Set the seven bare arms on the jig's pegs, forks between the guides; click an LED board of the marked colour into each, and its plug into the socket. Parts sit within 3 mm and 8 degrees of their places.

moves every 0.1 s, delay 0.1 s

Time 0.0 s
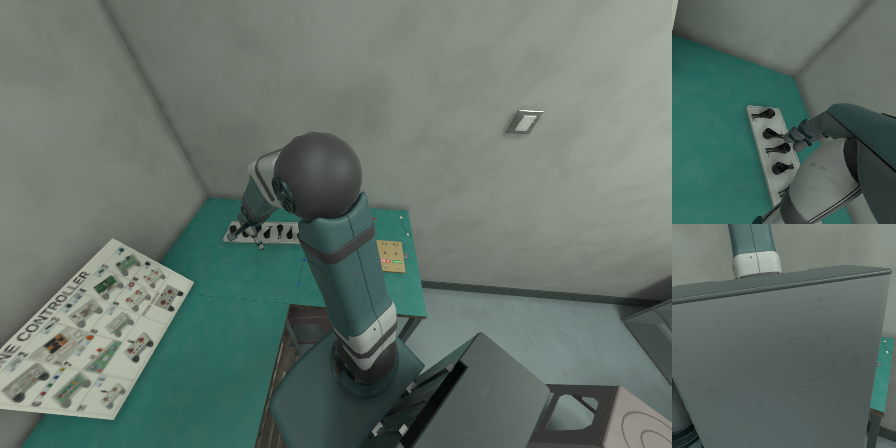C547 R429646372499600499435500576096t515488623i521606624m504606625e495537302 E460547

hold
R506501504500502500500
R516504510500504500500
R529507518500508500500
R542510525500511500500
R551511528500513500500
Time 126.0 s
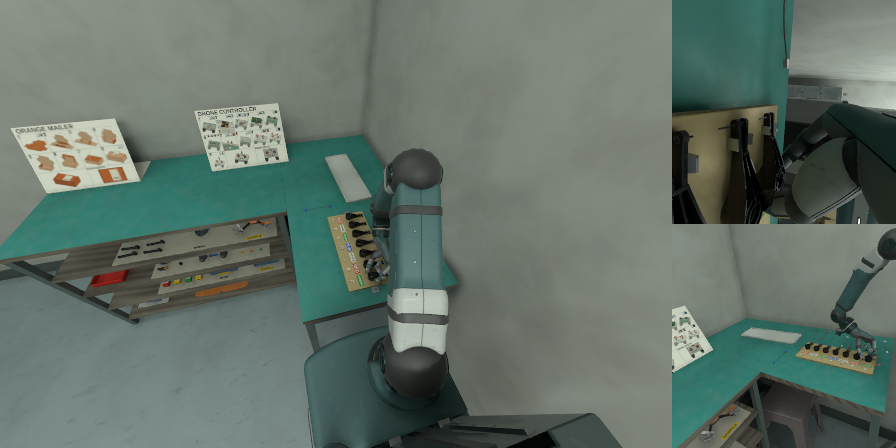C549 R533679346447571454566501425015t515526625i515569626m506544567e538565339 E486549

hold
Rt500497500i500501500
Rt501497500
Rt501497500
Rt501497500
Rt501497501
hold
R500496501t502496501
R500489501
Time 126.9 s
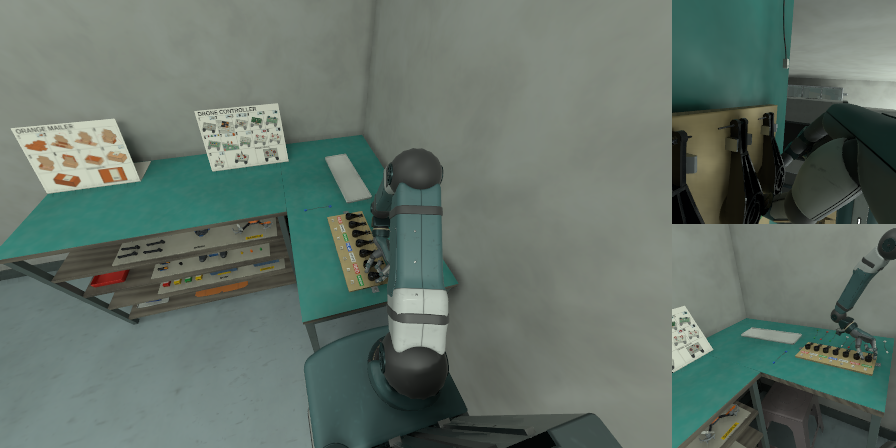C549 R533678346447572455566501425020t515522625i515572626m506544567e538565338 E486549

R500483500
R500480499t500501500m500500502
R500485499i500499500m500500505
R500493500t499502499m500500506
Rt499502499
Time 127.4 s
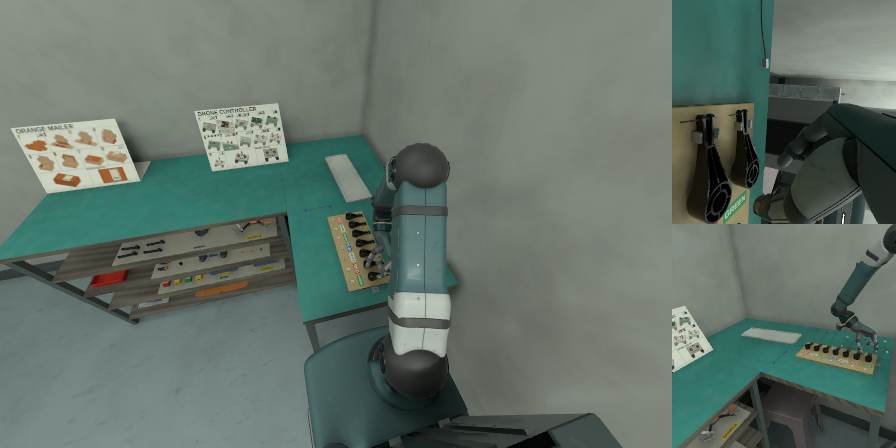C549 R533671346447572455566501425021t516521625i515572626m506543570e538561335 E486549

hold
Rm500500502
Rt500499500i500501500m500500501
Rt500492502i500509501
Rt500479502i500522501
Rt500471500i500529499
Rt500473497i500524497
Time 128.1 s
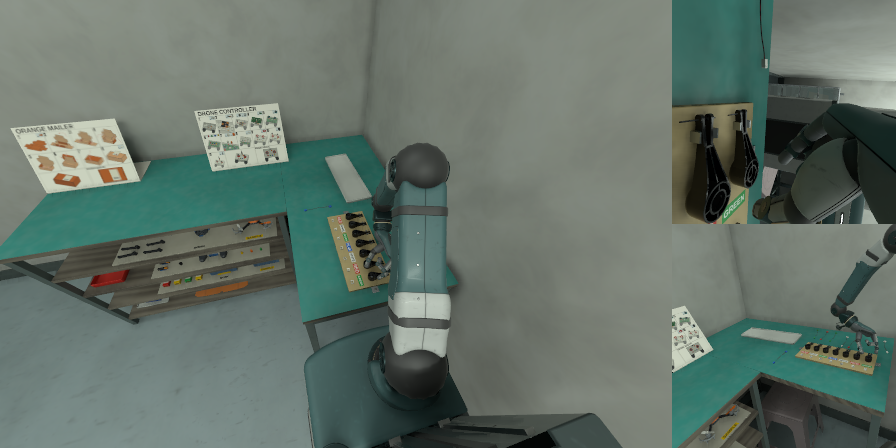C549 R533671346447571454566501425040t515510626i515587627m506543574e538560335 E486549

hold
hold
hold
hold
R501494506503498504500t500511501i500487501
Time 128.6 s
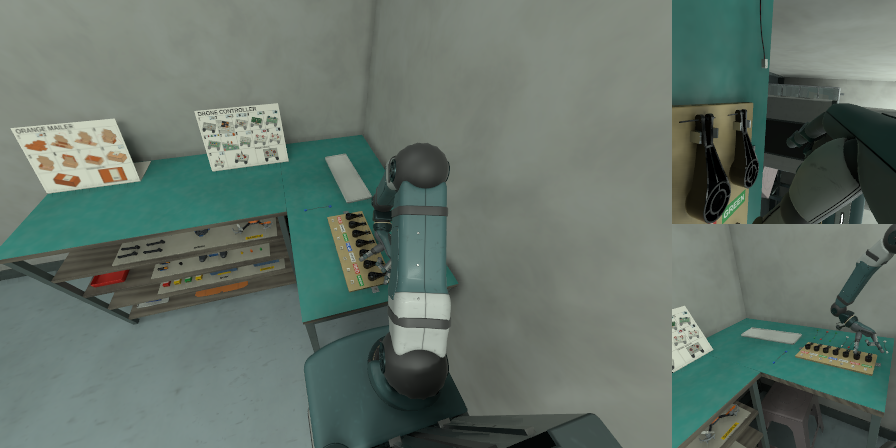C549 R533671346447571454566501425070t515488623i515604624m506543574e538560335 E486549

R504489514508495509500
R508492528516490516500t500513501i500488499
R513498541523483521500t500510496i500490489
R516500548527478523500t500512489i501488482
R518500549529474521500t501513483i501490484
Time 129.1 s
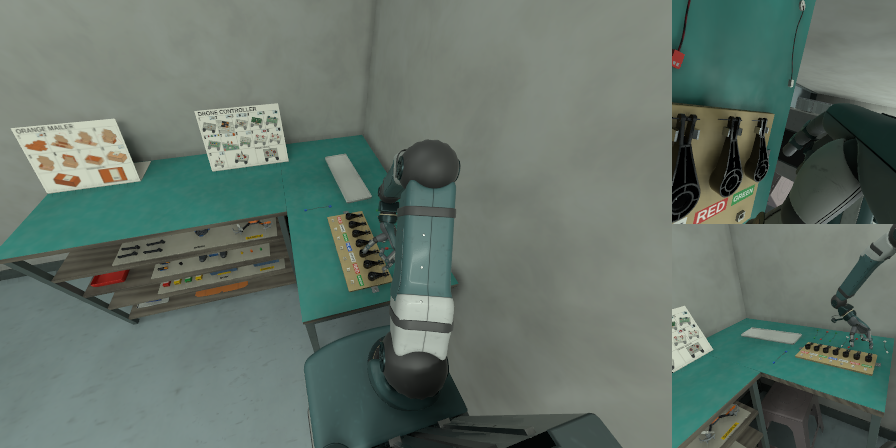C549 R535668358438568460573530438047t515502624i515587623m506543574e540557332 E486549

R519500549529471517500t501509486i502491492
R521499550529469513500t501511491i501490498
R522499550529467509500t501511497i502489500
R523499548528466505500t501510499i501495500
R524499547527465502500t500507500i500498500
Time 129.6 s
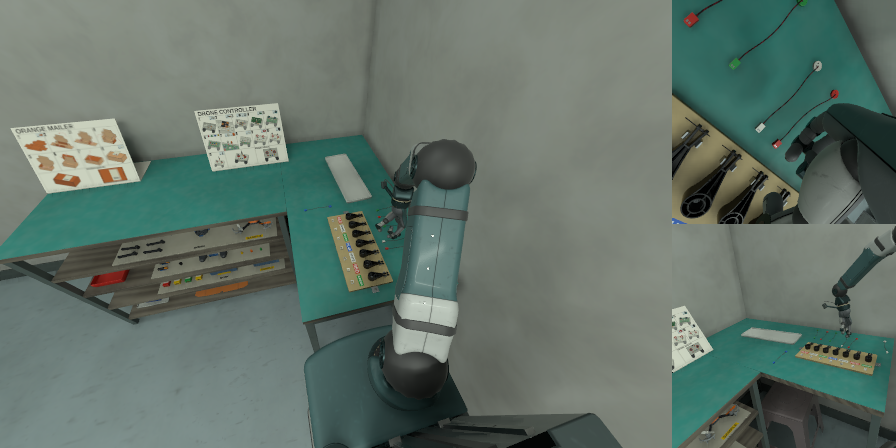C549 R547667386441570460571569514018t517522607i517568608m506543574e546557330 E486549

R524499547526464498500t500502499i501495498m500500499
R525499546526464494500t500497500i500498500m500500501
R527498544525465490500t500501499m500500501
R528498542524465487500i499499500m500500501
R529499541522466483500t501510497i502490496m500500498
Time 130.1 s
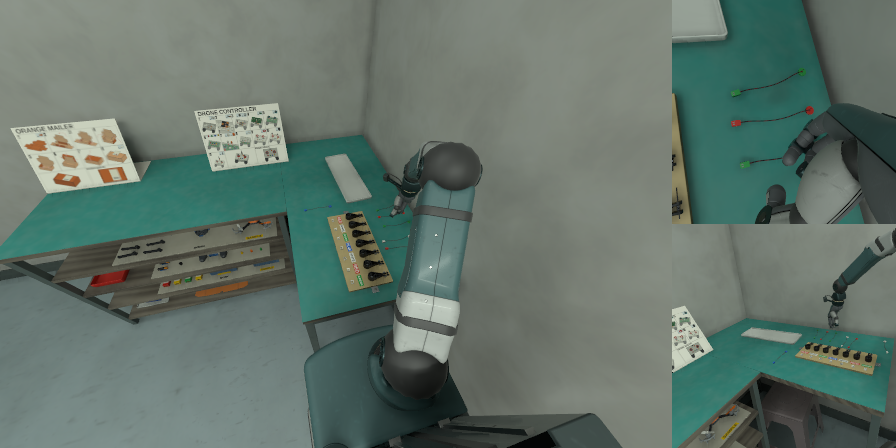C549 R561667410473590467544542580013t517526606i518565608m506543574e550559332 E486549

R530500539521468480500t501502500i500500501m500501500
R529502535519471479500i500502501
R521508524513480483500m500500501
R512514513507489490500
R505512505504496496500
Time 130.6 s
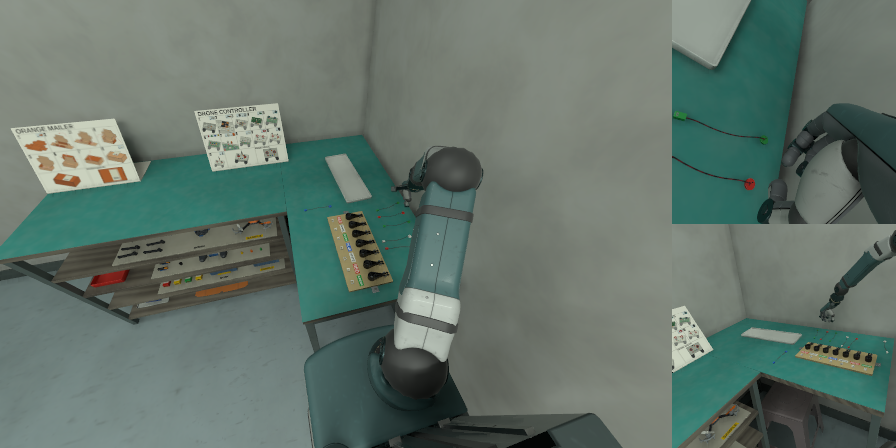C549 R575669428513599492506507600010t518529606i518564608m506544574e552563335 E486549

R502505502502499499500
hold
hold
R500512498500500500500
R501524498
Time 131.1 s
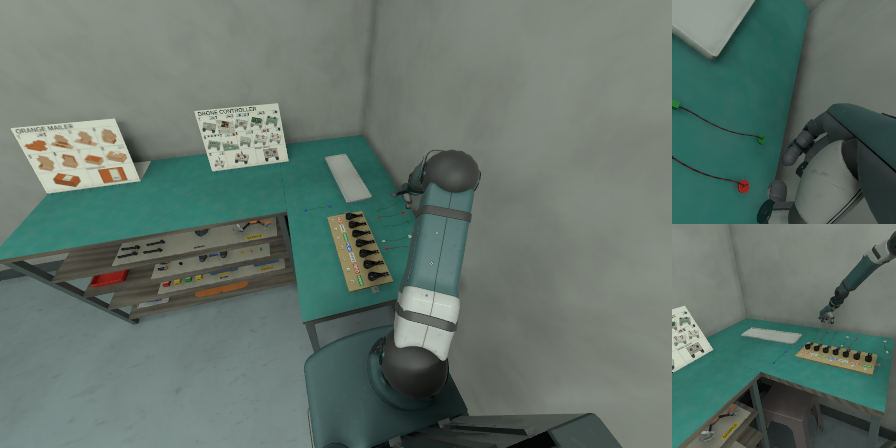C549 R577672430516599495504504600010t518529606i518565608m506543574e553565336 E486549

R502530498
R502528498
R501522498
R500515499
R500508500
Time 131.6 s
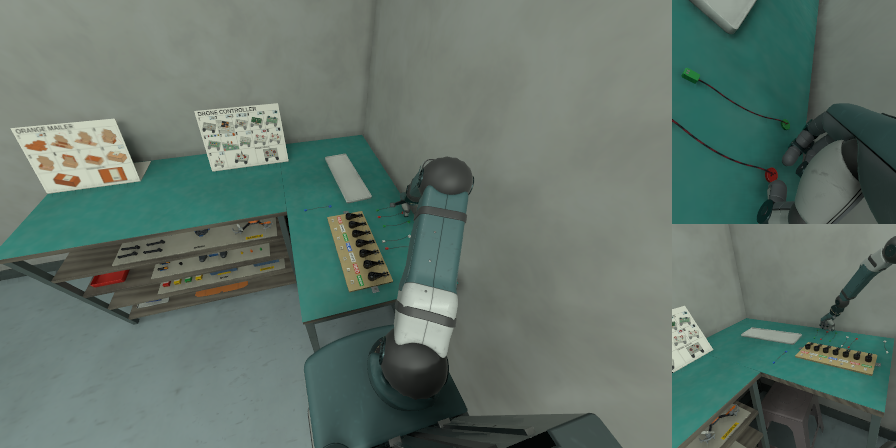C549 R577685428516599495504504600010t518529606i518565608m506543574e554572340 E486549

hold
hold
Rt500505500i500495500
hold
Ri500495500
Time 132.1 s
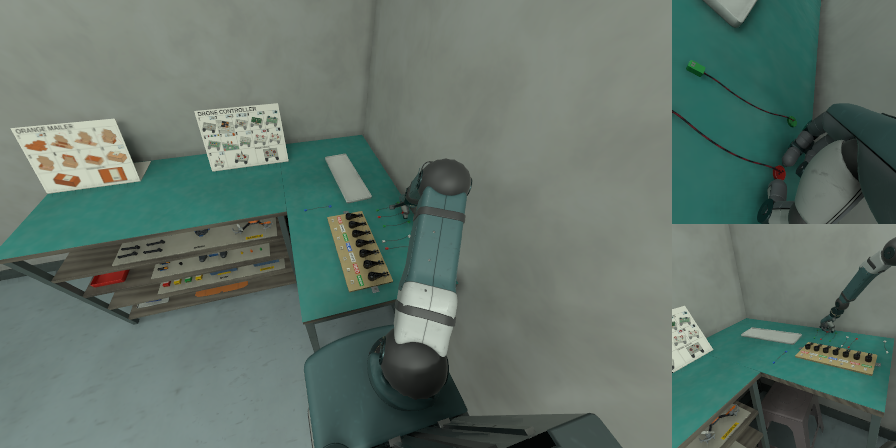C549 R577686428516599495504504600005t518532606i518561608m506543574e554572340 E486549

Ri501495500
Rt500501500i501495500
Rt500502500i501495500
Rt500499499i500499499
Rt500502498i500498498m500500497
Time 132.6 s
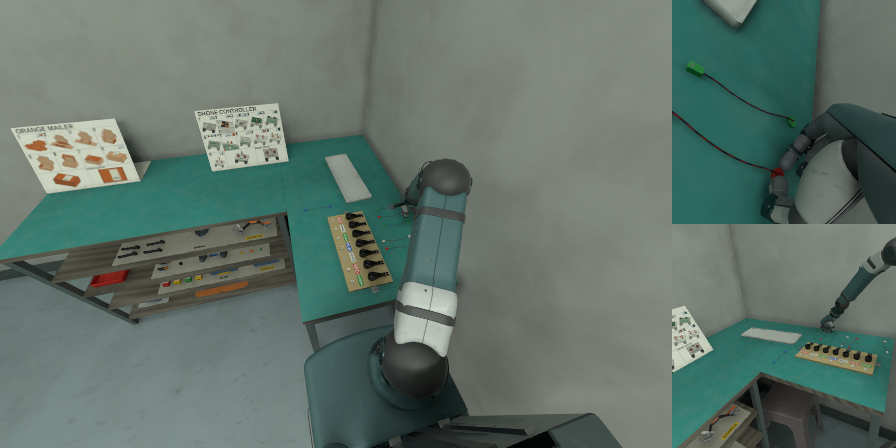C549 R577686429516599495504504600002t518533607i519557608m506543574e554572340 E486549

hold
Rt500504499i500497499m500500497
Rm500500497
Rm500500497
Rm500500497
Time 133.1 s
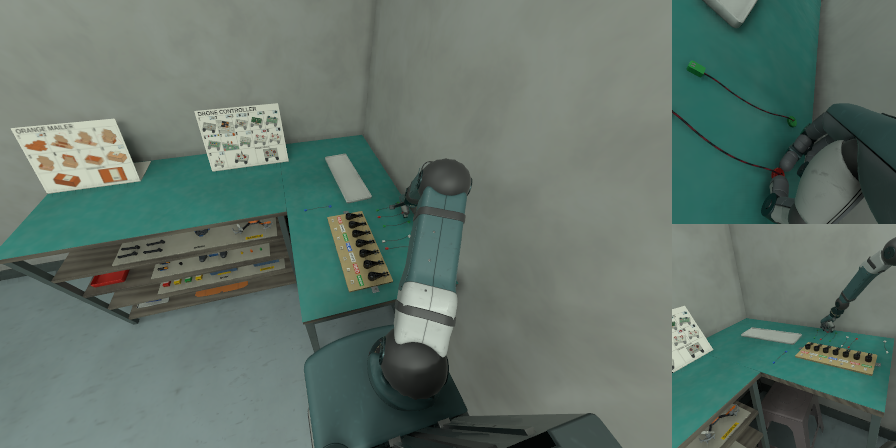C549 R577686428516599495504504600001t518534606i518557608m507543569e555572340 E486549

R499501500500501501500
R493501499500503503500m500500497
R488501497501505505500
R488501496502512509500
R492500497502518513500t501503498m500501498
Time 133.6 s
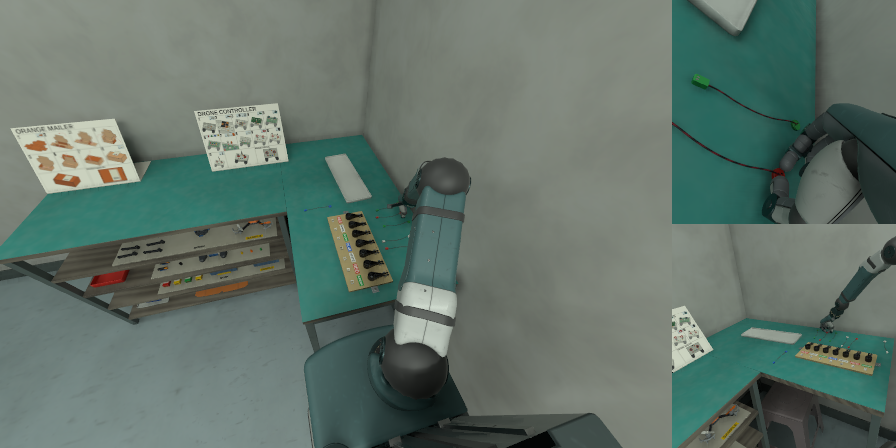C549 R573686427508600495513504599001t517534606i518557608m507543566e553571340 E486549

R496490498501514510500
R499476500
R500461500
R499453500
R490451500
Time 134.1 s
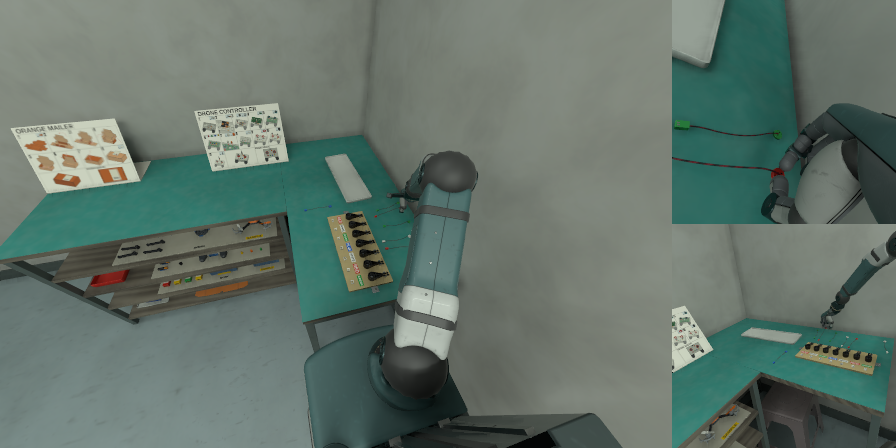C549 R572675427499600496525504597002t518534606i518558608m507544564e552565336 E486549

R478454500500498501500
R459469500501497502500
R443486499501496504500
R434497496501496505500
R432500493501495505500
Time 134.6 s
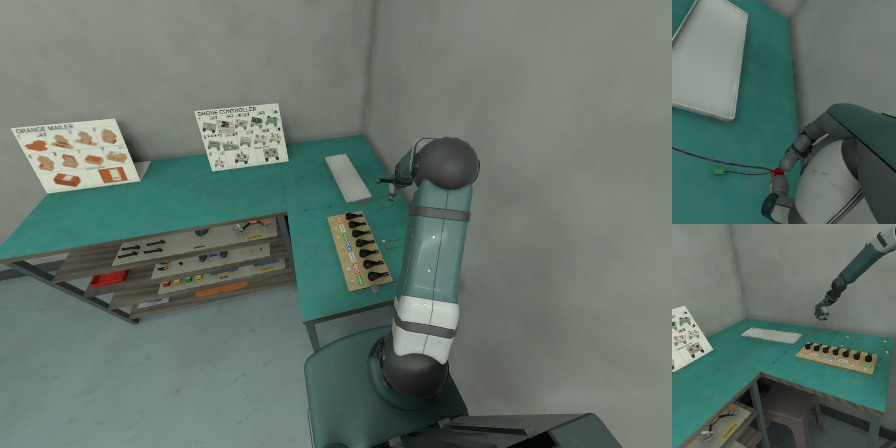C549 R549659426494600497519504598002t518534606i518558608m507544564e542553327 E486549

R433500490501495505500
R434502488500495505500
R440510486500495505500
R450518486500496504500
R469526491
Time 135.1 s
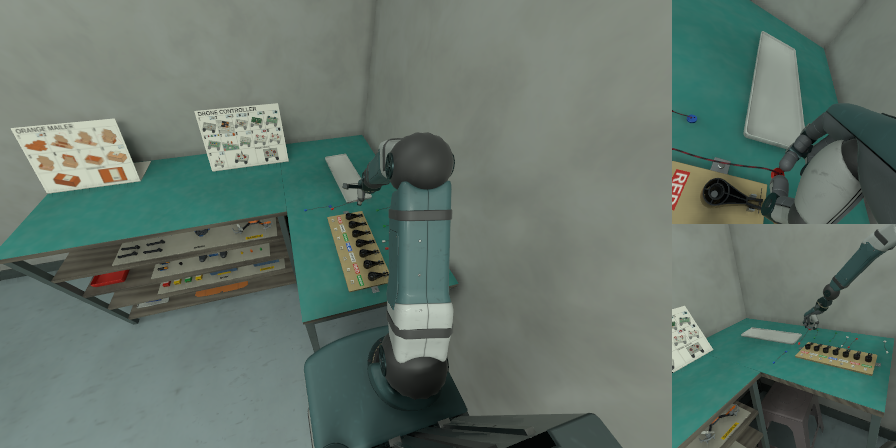C549 R519662419487599497510504599002t518534606i518558608m507544564e531551326 E486549

R487528497
R497519500
hold
hold
hold
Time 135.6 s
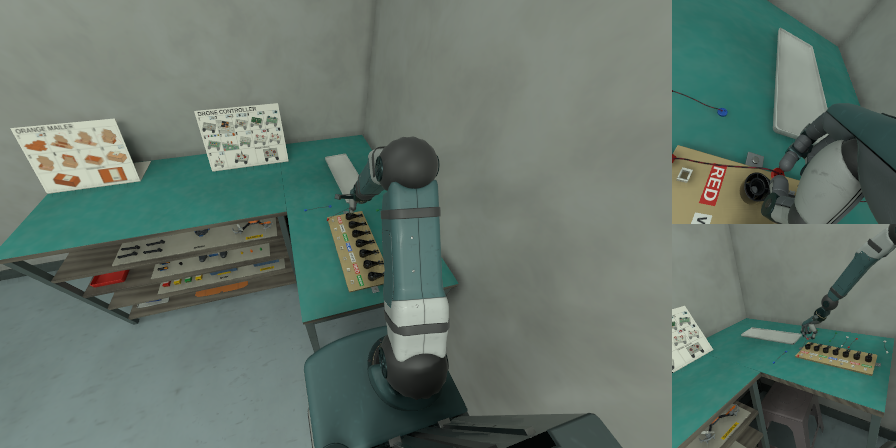C549 R515670418486599497510504599002t518534606i518558608m507544564e530555329 E486549

hold
hold
R500500500
hold
hold
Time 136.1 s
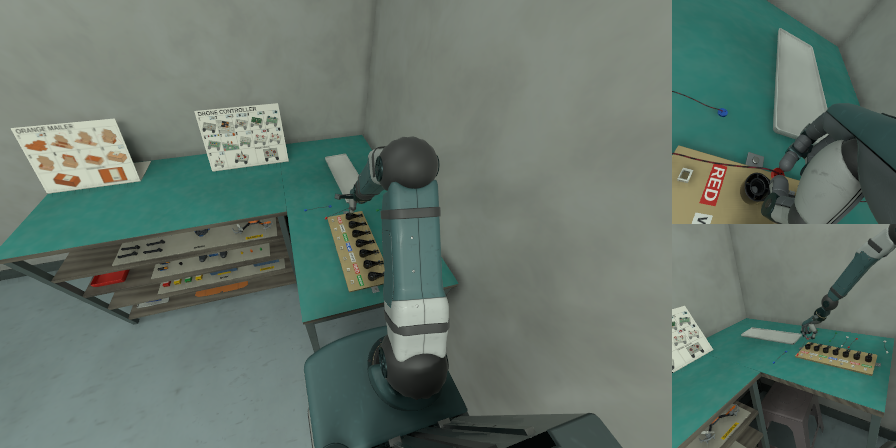C549 R515670418486599497510504599002t518534606i518558608m507544564e529555329 E486549

hold
hold
R498508499
R496515497500499500500
R496517497
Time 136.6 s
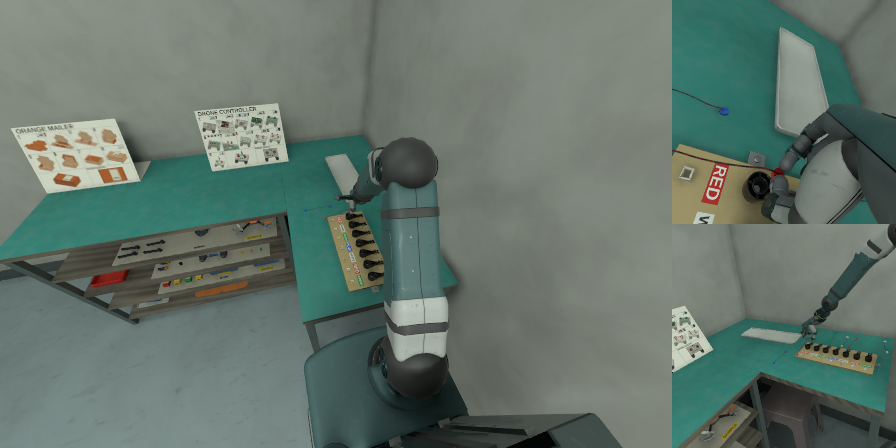C549 R515672418486599497510505599002t518534606i518558608m507544564e529555330 E486549

R497514498
R499510499
R500507500
hold
R500501500
